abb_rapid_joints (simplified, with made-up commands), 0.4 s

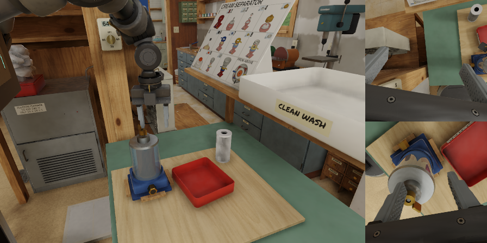R joints 113 20 -124 99 -62 17 -82, 543 -187 230, 0 0 -100, 93 -37 0, 64. L joints 153 -11 -125 72 -70 43 140, 564 26 604, 49 15 -86, -33 -88 -34, 110. Torso joints 867. Base. Camera 397 -792 521, 34 84 -42, 92 -38 -3
T_ROB_R: MoveAbsJ [113.2,20.2,-124.0,99.3,-61.5,17.2,-81.6], v10, fine, tool0;
T_ROB_R: g_MoveTo 63.7;
T_ROB_L: MoveAbsJ [153.4,-11.0,-125.5,72.0,-70.2,42.7,139.7], v10, fine, tool0;
T_ROB_L: g_MoveTo 110.0;
Set_torso [867.0];
Set_base [0.0,0.0,0.0];

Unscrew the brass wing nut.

T_ROB_R: MoveAbsJ [112.8,22.6,-122.5,108.3,-61.5,12.8,-75.6], v100, fine, tool0;
T_ROB_L: MoveAbsJ [153.3,-10.8,-125.5,72.1,-70.1,42.6,139.7], v10, fine, tool0;
